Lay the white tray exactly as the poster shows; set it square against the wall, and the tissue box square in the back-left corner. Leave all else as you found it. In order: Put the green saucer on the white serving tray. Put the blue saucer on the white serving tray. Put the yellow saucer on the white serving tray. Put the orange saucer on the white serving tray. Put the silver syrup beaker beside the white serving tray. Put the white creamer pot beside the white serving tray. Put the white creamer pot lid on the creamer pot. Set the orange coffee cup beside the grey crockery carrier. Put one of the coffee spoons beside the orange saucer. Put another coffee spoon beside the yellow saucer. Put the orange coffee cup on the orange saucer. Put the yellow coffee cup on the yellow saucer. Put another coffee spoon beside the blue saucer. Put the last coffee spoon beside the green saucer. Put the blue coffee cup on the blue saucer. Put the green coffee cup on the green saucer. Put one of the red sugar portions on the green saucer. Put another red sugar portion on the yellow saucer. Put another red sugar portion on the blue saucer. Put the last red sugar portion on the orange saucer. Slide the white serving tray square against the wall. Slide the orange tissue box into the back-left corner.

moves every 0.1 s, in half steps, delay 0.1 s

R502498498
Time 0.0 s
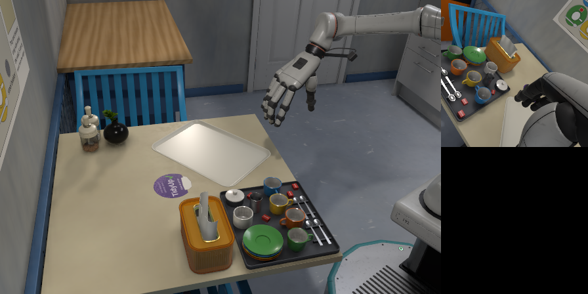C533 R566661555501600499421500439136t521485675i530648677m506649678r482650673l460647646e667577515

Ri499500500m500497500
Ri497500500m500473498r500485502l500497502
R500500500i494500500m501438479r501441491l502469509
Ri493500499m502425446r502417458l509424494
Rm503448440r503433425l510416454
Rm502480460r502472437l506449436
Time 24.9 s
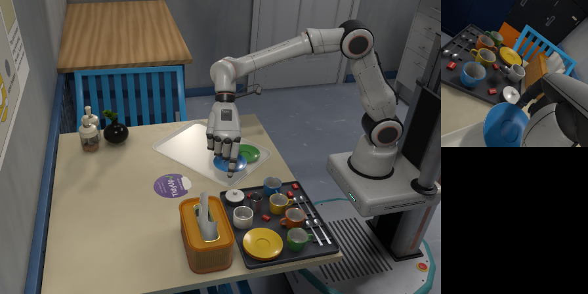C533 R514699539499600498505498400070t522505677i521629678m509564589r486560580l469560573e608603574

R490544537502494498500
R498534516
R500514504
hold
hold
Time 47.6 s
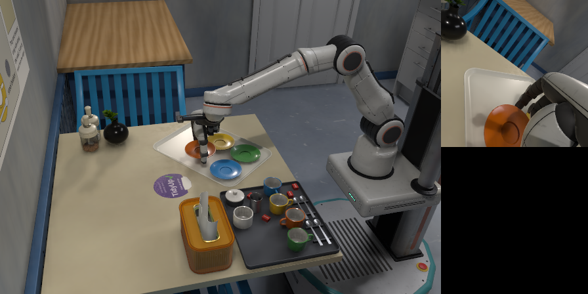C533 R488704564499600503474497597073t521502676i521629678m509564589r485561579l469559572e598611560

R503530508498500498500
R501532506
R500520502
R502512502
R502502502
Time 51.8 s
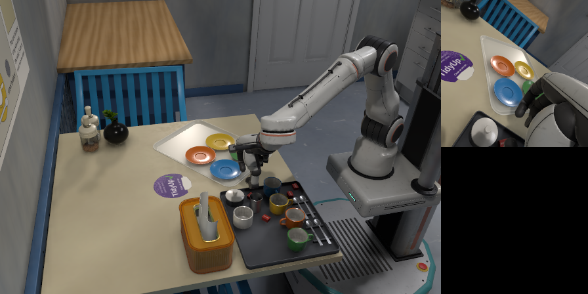C533 R528693507499600501474499597027t523533655i523600658m508562605r486557593l470556585e617605545

R527522467t500499500i500501500m500500501
R511528487498500498500t500501500i500499500m500500501r500500501l501500501
R502520500
hold
hold
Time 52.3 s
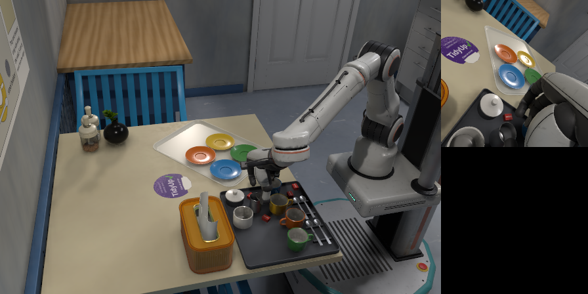C533 R535699498500600500474500597024t523535655i524598656m509562606r486557594l470555585e617607541

R500498502
hold
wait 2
R500498504
hold
hold
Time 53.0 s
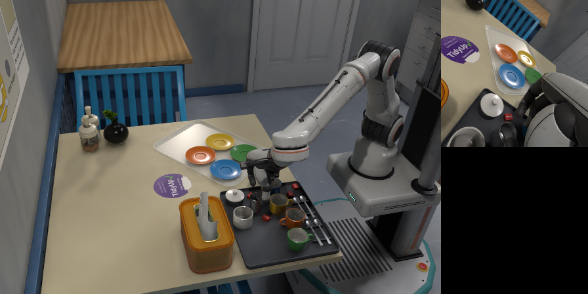C533 R535699499500600500474500597024t523535654i524598656m509562606r486557594l470555585e617607541

hold
R500510500
R502524498
R502534498
R502534500
R500528502
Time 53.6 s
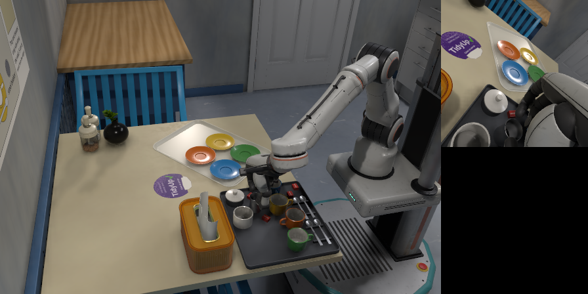C533 R535705498500600500474500597024t523535654i524598656m509562606r486557594l470555585e615608539

R502518502
hold
R502500502
R500498502
hold
Rt501503500i500497500
Rt501505500i501495500
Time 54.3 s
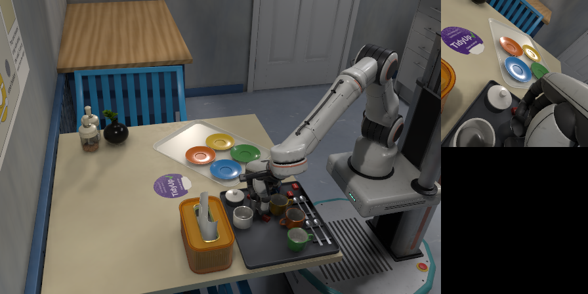C533 R535708498500600500474500597024t523535654i524598656m509562606r486557594l470555585e615608539

hold
Rt500503500i500495500
Rt500497500i499500500
Rt500503498i501495498m500500498r500500498l500500498
Rt501509497i502490496m500499495r500500496l500500496
